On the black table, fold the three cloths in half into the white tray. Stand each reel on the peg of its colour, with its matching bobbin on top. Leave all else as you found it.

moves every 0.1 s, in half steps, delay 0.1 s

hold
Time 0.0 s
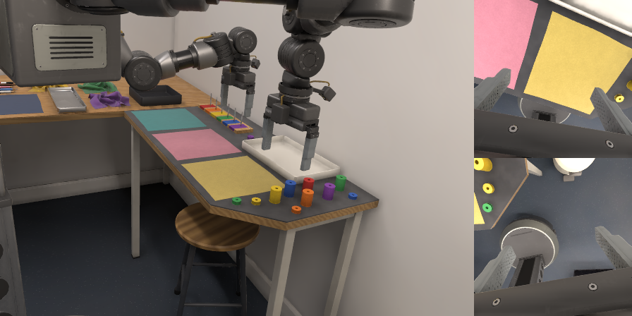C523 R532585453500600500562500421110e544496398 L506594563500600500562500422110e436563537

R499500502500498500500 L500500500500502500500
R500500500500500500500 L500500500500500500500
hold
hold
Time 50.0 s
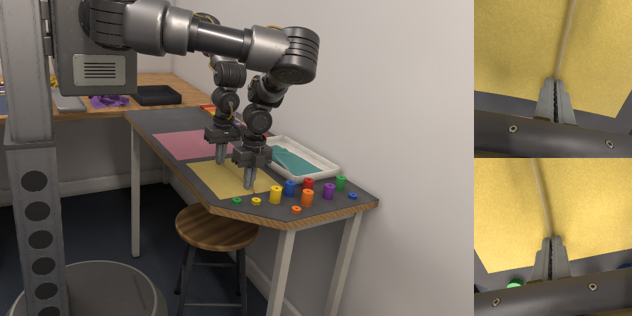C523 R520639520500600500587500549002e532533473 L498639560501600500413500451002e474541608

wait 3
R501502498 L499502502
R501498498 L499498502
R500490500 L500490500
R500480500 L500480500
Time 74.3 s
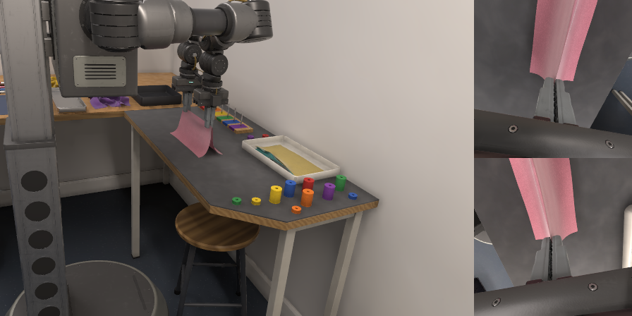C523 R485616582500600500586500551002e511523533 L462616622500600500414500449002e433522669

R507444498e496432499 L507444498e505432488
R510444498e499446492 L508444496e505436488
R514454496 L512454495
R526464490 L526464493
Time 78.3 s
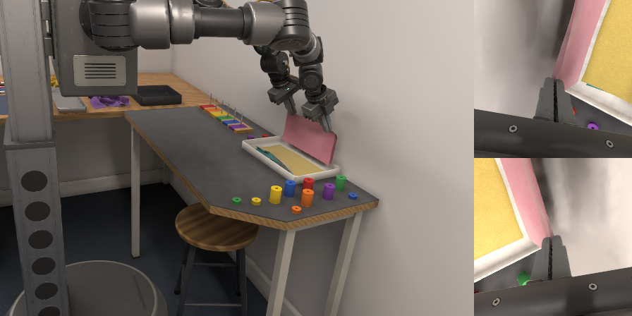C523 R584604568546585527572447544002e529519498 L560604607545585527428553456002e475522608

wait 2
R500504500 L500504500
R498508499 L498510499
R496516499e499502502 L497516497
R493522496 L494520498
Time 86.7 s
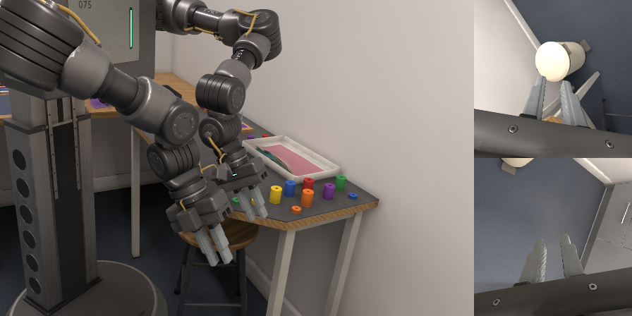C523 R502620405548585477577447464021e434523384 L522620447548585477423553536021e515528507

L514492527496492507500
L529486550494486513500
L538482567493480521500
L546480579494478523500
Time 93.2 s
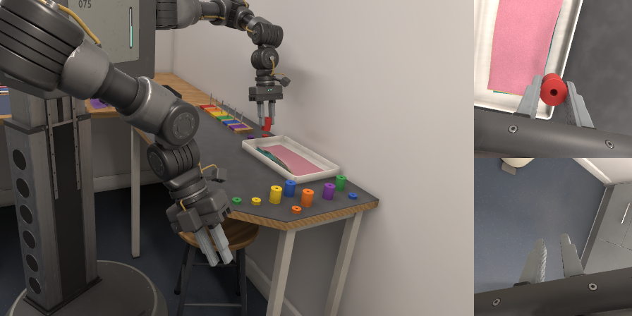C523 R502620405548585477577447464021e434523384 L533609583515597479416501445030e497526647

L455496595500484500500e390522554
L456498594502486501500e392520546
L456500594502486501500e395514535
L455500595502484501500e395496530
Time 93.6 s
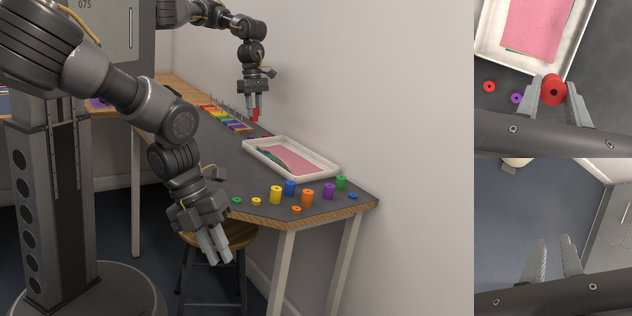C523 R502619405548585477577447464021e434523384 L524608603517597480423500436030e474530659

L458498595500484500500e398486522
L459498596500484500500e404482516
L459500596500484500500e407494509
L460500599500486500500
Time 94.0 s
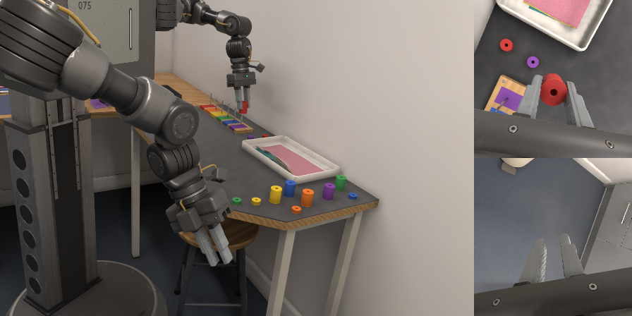C523 R502620405548585477577447464021e434523384 L514608624519597482431500427030e452528664

L461502597500486500500
L461502597502484501500
L462498596503484500500e443496497
L462498599501484498500
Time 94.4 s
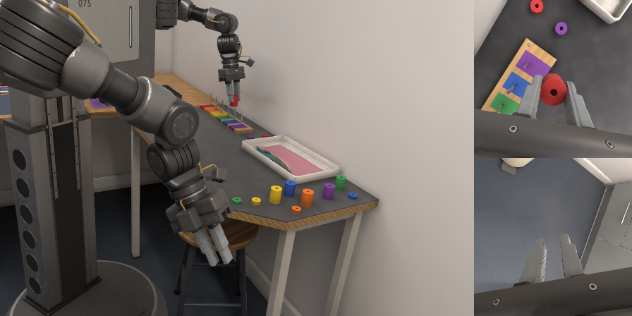C523 R502620405548585477577447464021e434523384 L506608645520597484440499420030e435526664

L462500599500484500500
L462502599500484500500
L464502597502486501500
L464500597502486501500
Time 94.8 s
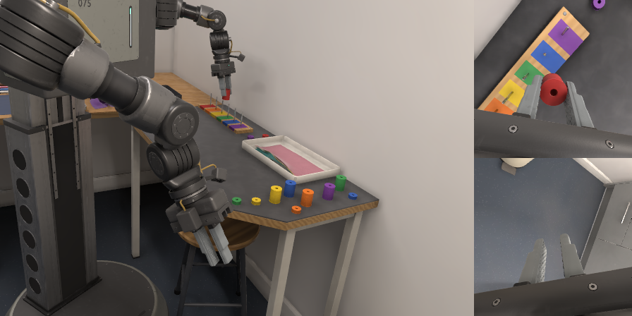C523 R502620405548585477577447464021e434523384 L497608666522596486449499414030e425525663

L468498593501486498500
L467500590501486498500e496500499
L470500584502486501500
L471500579502486501500
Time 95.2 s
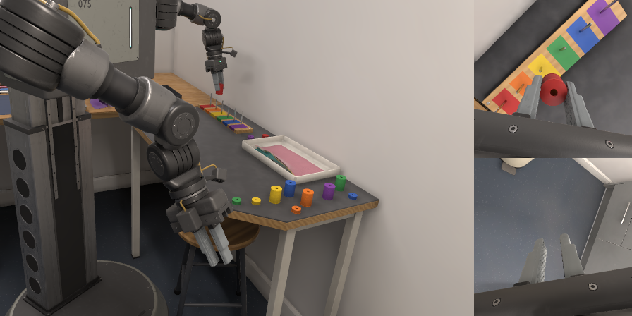C523 R502620405548585477577447464021e434523384 L490608686524596489458500409030e423523662

L473500574502488501500
L475502568500490500500
L478502565500490500500
L480502559503490500500
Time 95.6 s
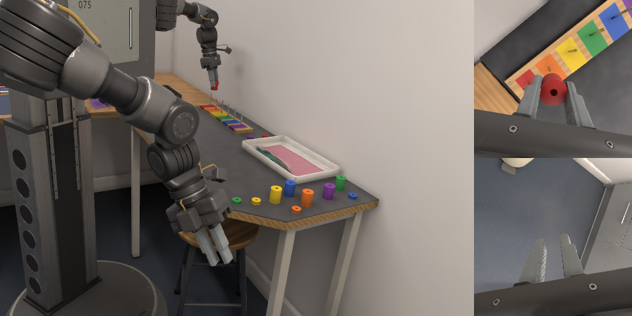C523 R502620405548585477577447464021e434523384 L484608701524597490466499406030e428522663

L484502551503492500500
L487500538
L491500524500496500500
L494500513
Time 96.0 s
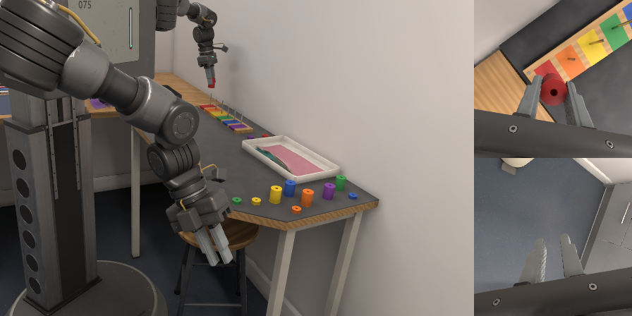C523 R502620405548585477577447464021e434523384 L480609711525597492470500404030e434522664

L498500506
hold
hold
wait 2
L500504500
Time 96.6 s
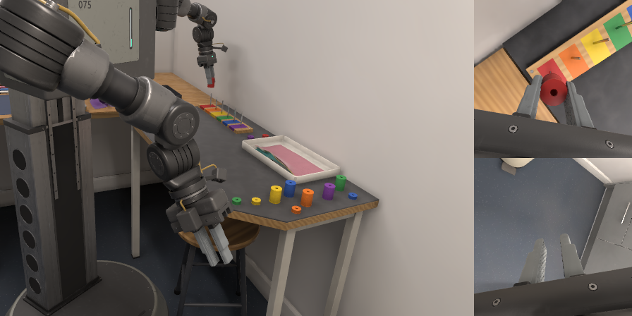C523 R502620405548585477577447464021e434523384 L480609712525597493472500404030e435522664

L501508498
L504514498
L506520499
L504522498
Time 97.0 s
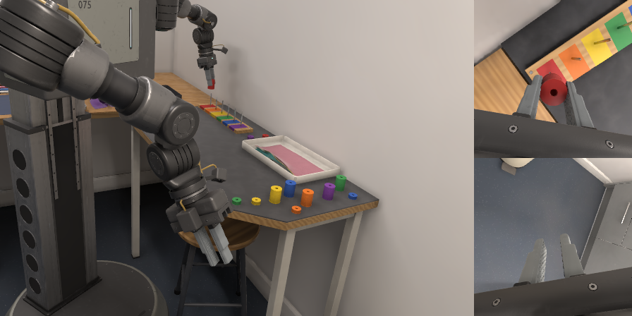C523 R502620405548585477577447464021e434523384 L481611712525597492472500404030e436523664

L501522498
L500520500
L500518500
L500514500
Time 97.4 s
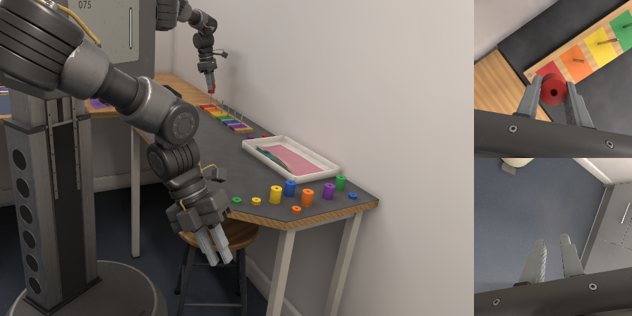C523 R502620405548585477577447464021e434523384 L481616712525597492471500404030e437527664

L500512500
L497510500
hold
L500502500
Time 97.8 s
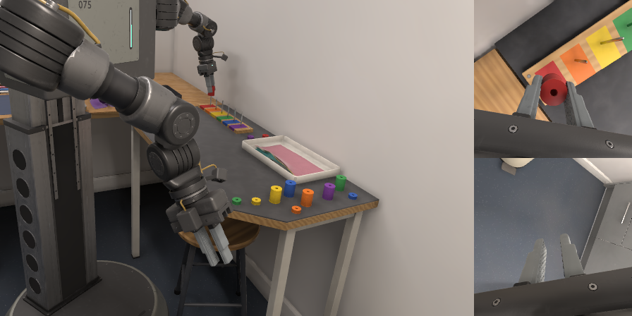C523 R502620405548585477577447464021e434523384 L481618712525597492472500404030e438529664

hold
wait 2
L500504500
L498510499
L500518500
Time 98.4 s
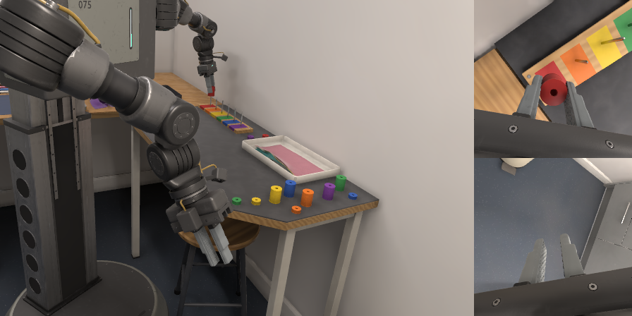C523 R502620405548585477577447464021e434523384 L481619712525597493472500404030e438529664

L500524500
L500530500
L500532500
L500530500
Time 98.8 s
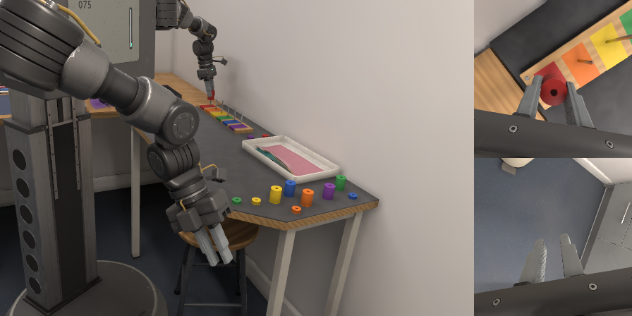C523 R502620405548585477577447464021e434523384 L481624712525597492472500404030e439533664

L500526500
L500520500
L500512500
L500506500
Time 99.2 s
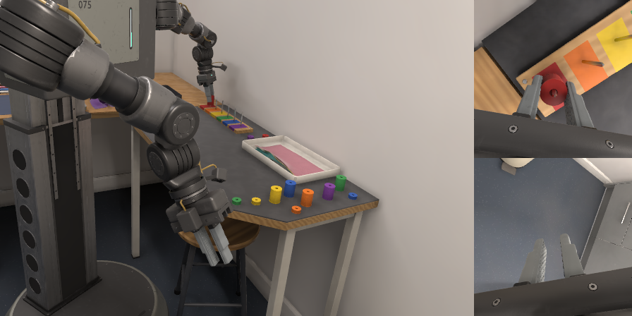C523 R502620405548585477577447464021e434523384 L481630712525597492472500404030e442537663

hold
hold
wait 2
L498500499500500500510
hold
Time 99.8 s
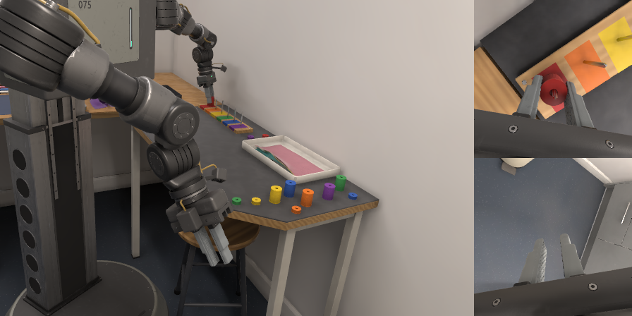C523 R502620405548585477577447464021e434523384 L481631712525597493472500404030e442538663

hold
hold
L500498500
L500492500
L500484500
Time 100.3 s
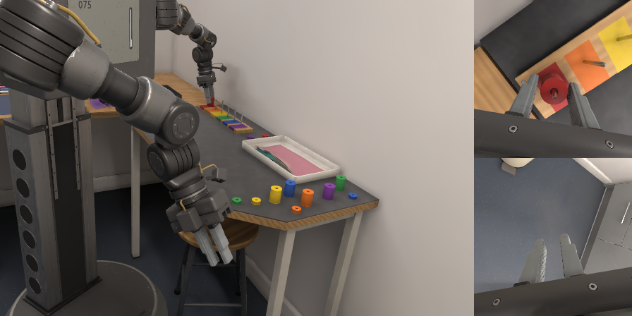C523 R502620405548585477577447464021e434523384 L481631712525597493472500404040e442537663

L498472499
L500460500
L499452502
L500454500
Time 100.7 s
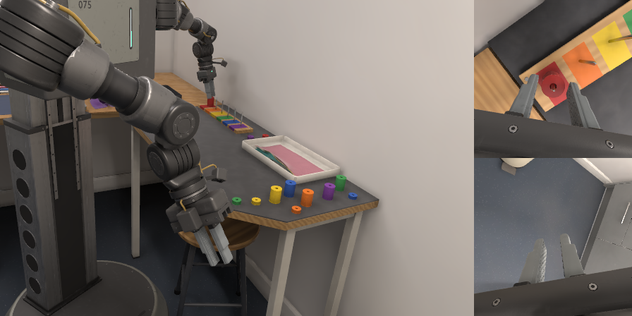C523 R502620405548585477577447464021e434523384 L481624712525597493472500404040e440533664

L501462498
L498472499
L498486499
hold
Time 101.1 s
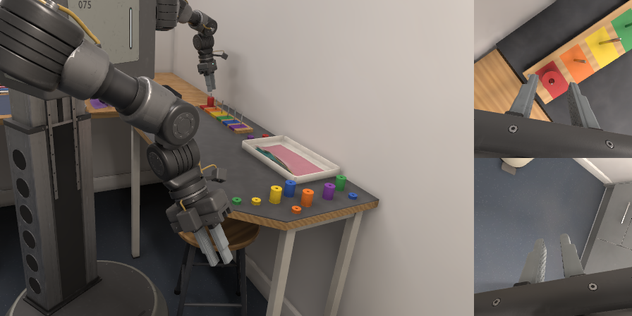C523 R502620405548585477577447464021e434523384 L481616712525597493472500404040e437528664

hold
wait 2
L503498487500502500500
L510496469500504500503
L517494442500508500500
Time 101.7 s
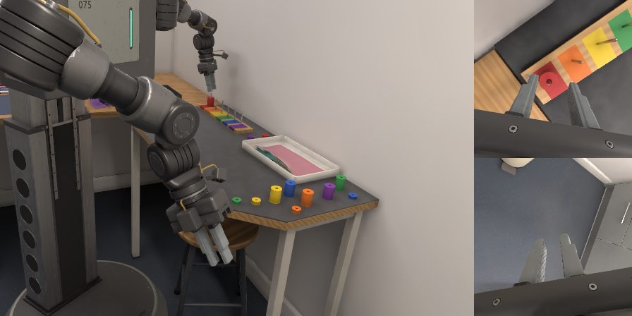C523 R502620405548585477577447464021e434523384 L482616710525597492471500404040e436527664

L522494417500512500506
L528492404500514500500
L529492399500516500500
L530494398498516499500
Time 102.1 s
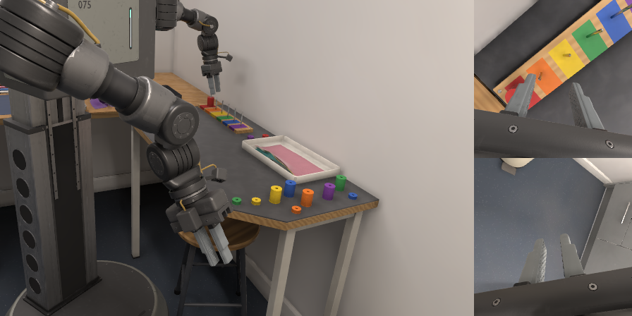C523 R502620405548585477577447464021e434523384 L487615692524597491462501407047e426526663

L532496399497516500500
L530496401497516500500
L532498399498516499500e504516501
L532500399500516500500e510516500
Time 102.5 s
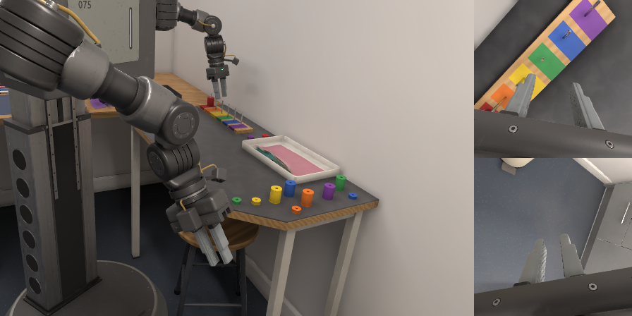C523 R502620405548585477577447464021e434523384 L494614671523597488452500412047e423527662

L533500400500516500500e523516503
L533502400499514502500
L534500399497514500500
L533502400498516499500
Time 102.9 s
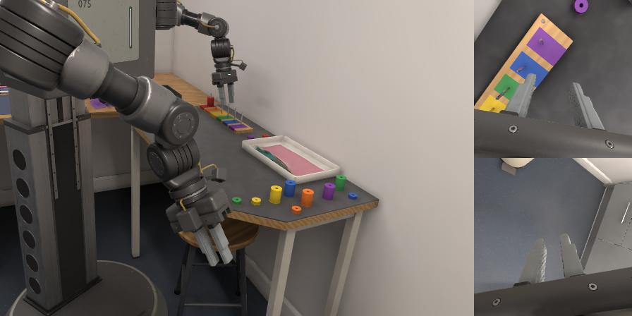C523 R502619405548585477577447464021e434523384 L501614649521597486442500418047e427531663

L533500400498516499500
L533500400499516502500e570512503
L533502400499516502500
L534502399500516500500
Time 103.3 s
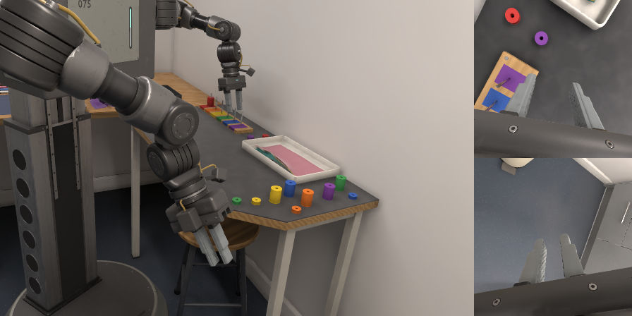C523 R502620405548585477577447464021e434523384 L509614628519597483433500426047e440532664

L535502402500516500500
L535502402498516499500
L535502402498514499500e604500477
L536502400500514500500
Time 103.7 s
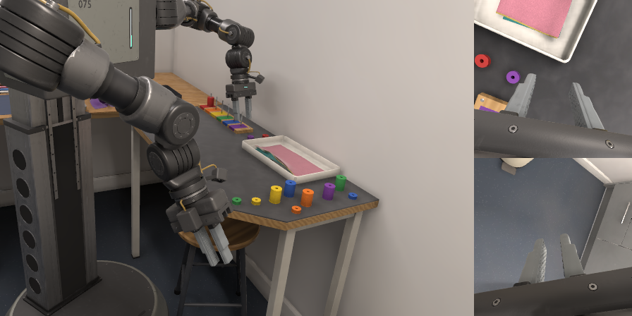C523 R502620405548585477577447464021e434523384 L516615607517597481425500434047e460532662

L538502401500516500500
L536502403499516502500
L536500403499516502500
L538502401500516500500
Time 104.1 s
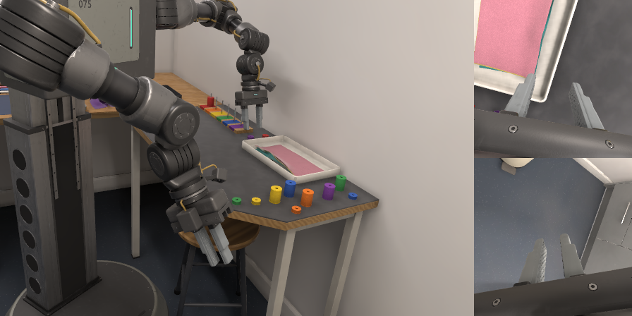C523 R502620405548585477577447464021e434523384 L525616586515597479418500443047e486529654

L538502404498516499500
L541502404498514499500
L539502403500514500500
L539504403500516500500e579486404
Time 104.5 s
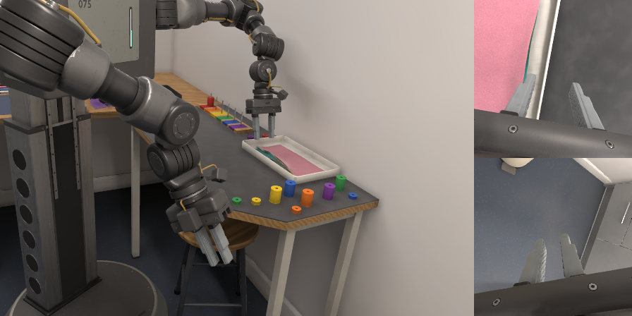C523 R502620405548585477577447464021e434523384 L533616565513597477412500452047e509525638

L541504404498516499500e568486408
L543502404498516499500
L539504405500516500500
L541508407500516500500
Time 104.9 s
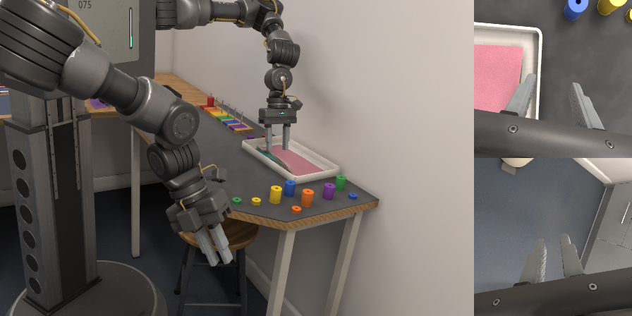C523 R502620405548585477577447464021e434523384 L543617544510597476407500463047e525522617

L542508405498514499500
L541508404500514500500e533502403
L542508402500516500500e529502396
L542512405498516499500e522504401
